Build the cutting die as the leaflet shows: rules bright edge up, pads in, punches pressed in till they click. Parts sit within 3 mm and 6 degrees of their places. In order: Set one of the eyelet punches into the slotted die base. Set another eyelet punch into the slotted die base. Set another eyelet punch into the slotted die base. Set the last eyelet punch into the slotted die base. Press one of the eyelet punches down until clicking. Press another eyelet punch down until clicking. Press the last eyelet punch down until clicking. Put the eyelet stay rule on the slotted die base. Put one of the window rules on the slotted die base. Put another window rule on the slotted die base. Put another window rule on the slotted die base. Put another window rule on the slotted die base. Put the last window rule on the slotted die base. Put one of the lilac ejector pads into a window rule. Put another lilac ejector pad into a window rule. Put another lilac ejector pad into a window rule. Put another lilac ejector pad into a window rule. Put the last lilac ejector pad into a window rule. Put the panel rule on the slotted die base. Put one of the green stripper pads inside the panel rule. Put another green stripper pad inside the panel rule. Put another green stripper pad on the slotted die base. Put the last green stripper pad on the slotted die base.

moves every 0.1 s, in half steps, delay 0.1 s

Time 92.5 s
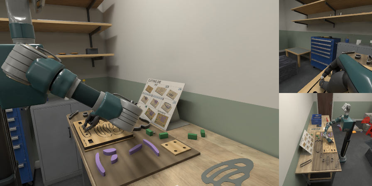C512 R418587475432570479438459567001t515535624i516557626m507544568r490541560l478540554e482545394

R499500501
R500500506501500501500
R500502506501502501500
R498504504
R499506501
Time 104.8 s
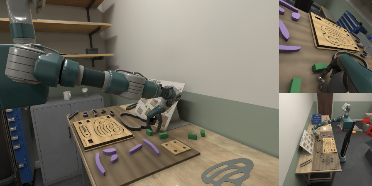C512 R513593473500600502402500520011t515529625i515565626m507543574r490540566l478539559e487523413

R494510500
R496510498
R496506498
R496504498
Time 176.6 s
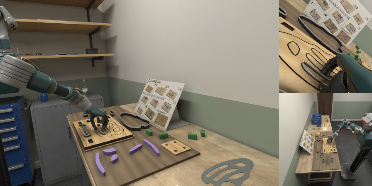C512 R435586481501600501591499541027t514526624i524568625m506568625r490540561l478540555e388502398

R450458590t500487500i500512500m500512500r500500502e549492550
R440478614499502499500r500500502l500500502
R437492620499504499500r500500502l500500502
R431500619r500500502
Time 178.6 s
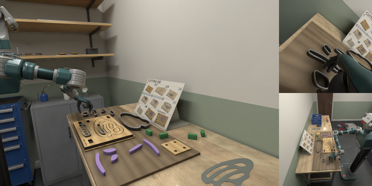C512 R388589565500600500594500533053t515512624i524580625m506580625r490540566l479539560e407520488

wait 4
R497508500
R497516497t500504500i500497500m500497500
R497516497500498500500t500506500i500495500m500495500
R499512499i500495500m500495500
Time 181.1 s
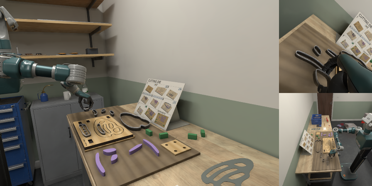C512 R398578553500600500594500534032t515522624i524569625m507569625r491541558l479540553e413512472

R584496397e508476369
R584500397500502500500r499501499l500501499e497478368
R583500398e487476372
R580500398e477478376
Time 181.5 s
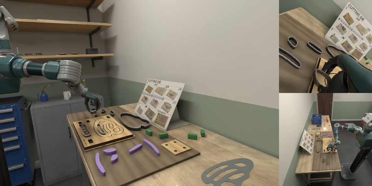C512 R417578531500600501594500533032t515522624i524569625m507569625r490542557l478541552e413507444

R581498396t503523494r500502499l500501499e468480387
R584498397
R583498395
R581498396
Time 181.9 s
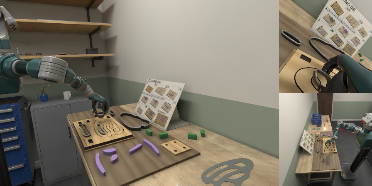C512 R435578509500600501594500533032t515522624i524569625m507569625r490543556l478542551e405503421

R583498398e457486428
R581500399497502500500e462486442
R577504403e466490452
R568512414500500500500e474498467
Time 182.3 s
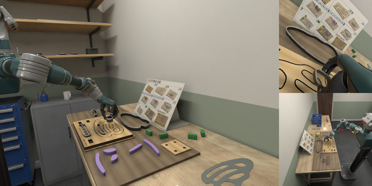C512 R453579488500600500595500532032t515522624i524569625m507569625r490543556l478542551e397501408

R544526442e486502483
R521536470
R506526492
hold
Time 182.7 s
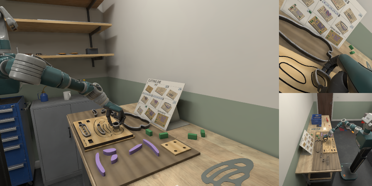C512 R460585479500600500594500533032t515522624i524569625m507569625r490543556l478542551e396502406

hold
hold
hold
hold
hold
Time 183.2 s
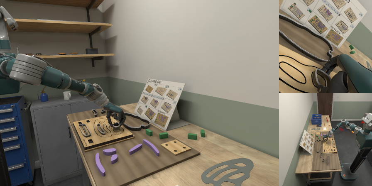C512 R460585479500600500595500533032t515522624i524569625m507569625r490543556l478542551e396502406

R497500500500502500500
R499504499503502500500
R499508499
R497508500500500500500
R497506503
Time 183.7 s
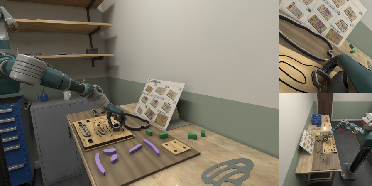C512 R460587479500600501595500532032t515522624i524569625m507569625r490543556l478542551e396502407

R497506503
R497506500
R497506500
R497508500
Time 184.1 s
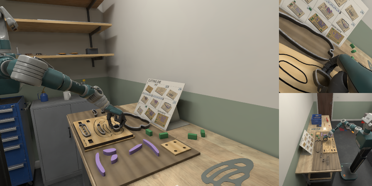C512 R460588479500600501595500532032t515522624i524569625m507569625r490543556l478542551e396503407

R496508501
hold
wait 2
Rt501512498i499494499m499495499
Rt500501500i500499500m500499500
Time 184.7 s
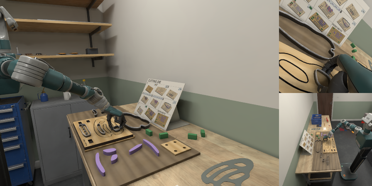C512 R460590479500600501595500532032t515522624i524569625m507569625r490543556l478542551e397503407

R499496501t500499500i500501500m500501500
Rt500499500i500502500m500501500
Rt500499500i500502500m500502500
Rt500498500i500503500m500503500
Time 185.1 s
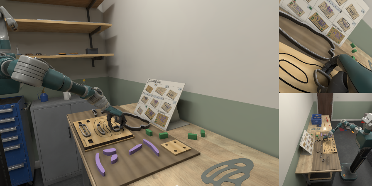C512 R460589479500600501595500532037t515519624i524571626m506571625r490543556l478542551e397503407

Rt500496500i500503500m500504500
Rt500498500i500504500m500504500r500499502l500499501
R496494501r500496504l501497503
R494470505t500501500r500499505l500499504
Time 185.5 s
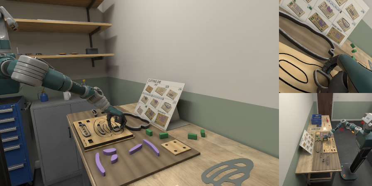C512 R460589479500600501595500532044t515517624i524575626m506575625r490542557l478541551e397503407

R490444518500502500500t501500500i500501500m500502500r500499503l500499503
R476442556500506500500t501500500r500501504l500501504
R460460595500508500500t500499500m500501500l501499504
R455480622500510500500r500501503l501499504e551500575
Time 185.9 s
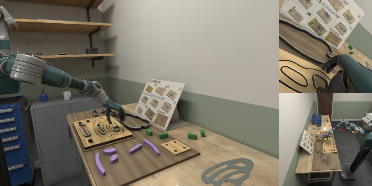C512 R457579486500600501596500529045t516517624i524576626m507577626r490541562l478540556e399502411

R451494629499512499500t499500500r500500502e555504591
R451498629499512499500e553506604
R448500626500512500500r500499501
R448498626500510500500r500499501
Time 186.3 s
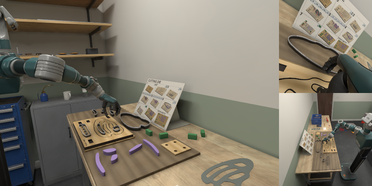C512 R447578513500600501598500521045t515517624i524576626m507577626r490541565l479539559e410503432

R448498626500510500500e530516625
R448498626500512500500e521510631
R449498627499512499500
R449498627499512499500
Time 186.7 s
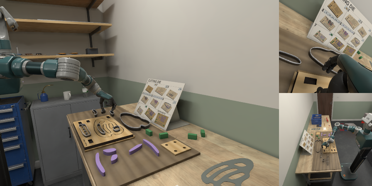C512 R436578540500600500599500513045t515517624i524576626m507577626r490540566l479539560e415506460

R448498626500510500500e486518631
R446500624501510499500e475514631
R451502623501512499500e463516630
R454520612500510500500e454526620
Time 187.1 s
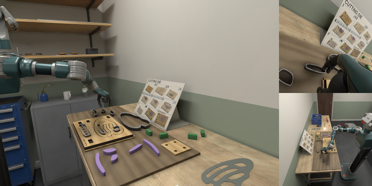C512 R426578566500600500600500504045t515517624i524576626m507577626r490540566l479539560e410510488

R460534595500508500500e449534603
R476546556e461534564
R490550518501502499500
R499532499
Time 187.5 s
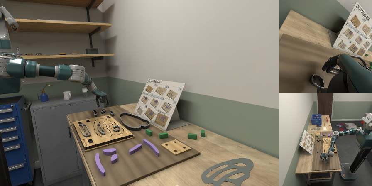C512 R419586583500600499600500499045t515517624i524576626m507577626r490540566l479539560e402516503

hold
R499500499
hold
hold
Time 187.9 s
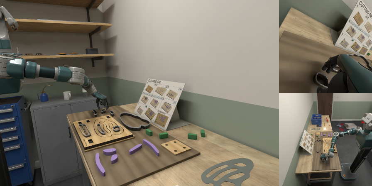C512 R419589583500600500600500499045t515517624i524576626m507577626r490540566l479539560e401517503

R500508497
R500516497500502500500t500503500i499496500m500497500
R500516497t500505500i499494500m500495500
R499512499t500505500i500494500m500495500
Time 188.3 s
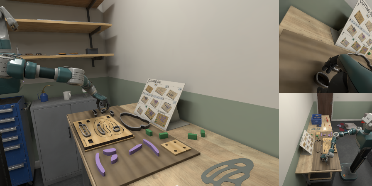C512 R419592583500600500600500498040t515519624i524573626m507574626r490540566l479539560e401519503

R497506500t500504500i500494500m500494500
R497502500t500504500i500494500m500494500
Rt500504500i500494500m500494500
Rt500504500i500493500m500494500
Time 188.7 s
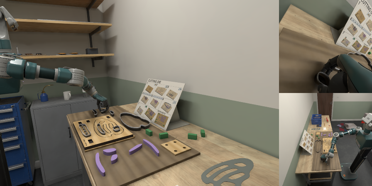C512 R419593583500600500600500498029t515523624i524567626m506568626r490540566l479539560e401519503

Rt500501499i500498499m500499499
Rt501510498i499495498m500496498r500500499l500500499
Rt502519495i499492497m499493497r500500497l501500497
Rt502524493i498489497m499490496
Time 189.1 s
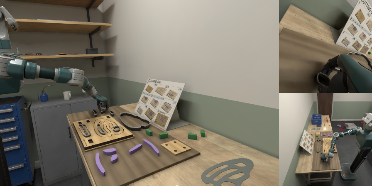C512 R419593582500600500600500498026t515525624i524565625m506566625r490540564l479539558e401519503

Rr500500497l501501497
Ri498488496m500489496r500500497l501500497
R497494500l500500498
R497466500i499487496r500500497l500500498
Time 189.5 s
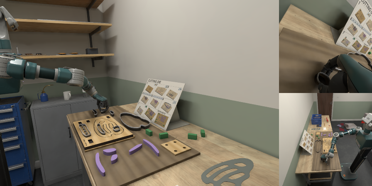C512 R419593582500600500600500498025t515526624i523565625m506566625r490540561l479539555e401519503

R499438493
R506430456r500501497l500501498e534454457
R513440417500502500500
R519464383
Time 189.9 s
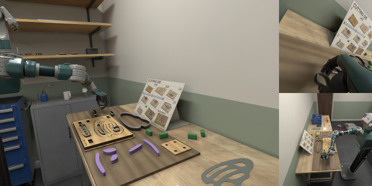C512 R421580574500600500600500498025t515525624i524564625m507566625r490541558l479540552e407511493

R523488369500502500500r499501499l500501499e541482380
R521498365
R520498366499504501500
R520500366t503523493r500501499l500501499e508492372
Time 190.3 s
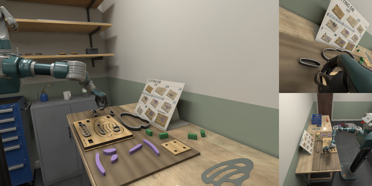C512 R426578546500600501600500496025t515525624i524564625m507566625r490542557l478541552e414508466

R518502368e498486373
R518506376500502500500e488490379
R516514389e481496392
R509528425e484504433
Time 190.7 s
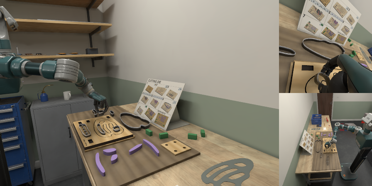C512 R430579522500600501600500494025t515525624i524564625m507566625r490542556l478542551e414506446

R503538462497502500500
R500528489
hold
hold
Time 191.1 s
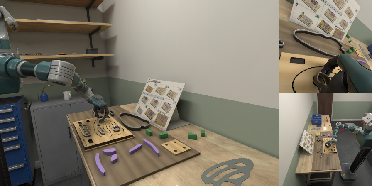C512 R432585514500600500600500494025t515525624i524564625m507566625r490542556l478542551e411508437

hold
hold
hold
R497500500500498500500
hold
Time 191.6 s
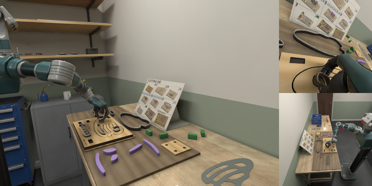C512 R432585514500600500600500494025t515525624i524564625m507566625r490542556l478542551e411508437

R496504498501498501500
R496508498
R497510500
R497508500
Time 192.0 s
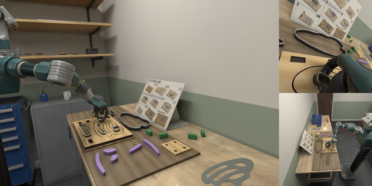C512 R431586514499600501600501495025t515525624i524564625m507566625r490542556l478542551e411509436

R499506501
R497506500
R497506500
R497508500
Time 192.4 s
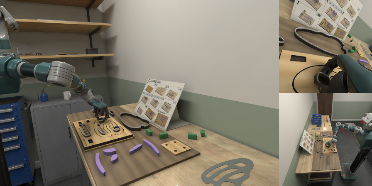C512 R432588514499600501600501495025t515525624i524564625m507566625r490542556l478542551e411510436

R497508503
hold
R497500500
R497500500
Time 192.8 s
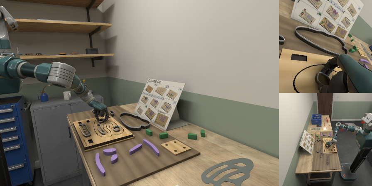C512 R432590514499600501600501495025t515525624i524564625m507566625r490542556l478542551e411510437

hold
hold
hold
Rt502512497i499494498m499495498
R497496500t500501500i500499500m500499500
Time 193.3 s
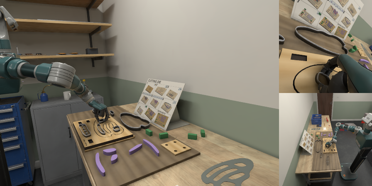C512 R432590514499600501600501495025t515525624i524564625m507566625r490542556l478542551e411510437

Rt500499500i500501500m500501500
Rt500499500i500502500m500502500
Rt500499500i500502500m500502500
Rt500498500i500503500m500503500
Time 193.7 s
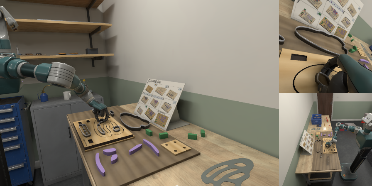C512 R432589514499600501600501495030t515523624i525567626m507568625r490542556l478542551e411510437

Rt500496500i500506500m500504500r500500503l500499503
Rt500498500i499505500r500499504
R497494503t500499500m500502500r500497504l501498506
R494470505t500501500r500499505l500499503
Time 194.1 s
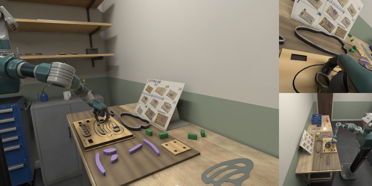C512 R432589514499600501600501495037t515520624i524572626m507572625r490541560l478540555e411510437

R491444517500498500500m500501500l500500503e504472502
R477442552499490499500r500500504l500500502e512476533
R460458589499482499500r500500502e518488568
R450480613500476500500r500500502e517498591
